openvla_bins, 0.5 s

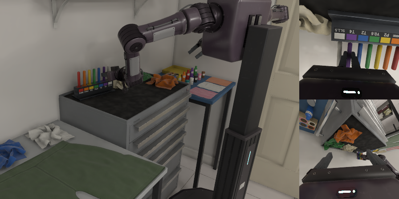R 277 -285 1717, -77 64 8, 24 39 -89, 110. L -250 -141 1526, -73 -8 68, -67 25 -70, 13. Base. Camera 1545, 7 -92 -39

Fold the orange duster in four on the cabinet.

128 128 128 128 128 128 255 129 128 126 128 128 128 65 128 128 128
